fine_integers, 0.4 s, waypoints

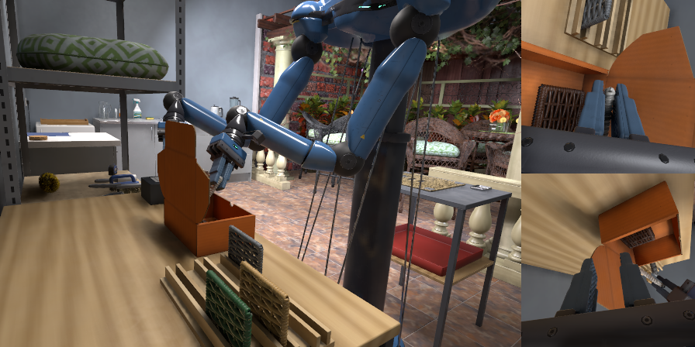R 566 -228 180, 20 62 -75, -95 31 0, 30. L 537 62 161, 51 54 -67, 77 5 63, 14. Base. Camera 837 770 346, -50 -84 -20, -86 50 5
56650,-22761,17974,-14673,20338,5543,2975,53711,6246,16141,17047,22172,12316,1426,0,0,0

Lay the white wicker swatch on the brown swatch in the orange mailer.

56658,-22749,17969,-14674,20339,5543,2975,54370,5366,10471,17054,22155,12315,794,8,-4,0
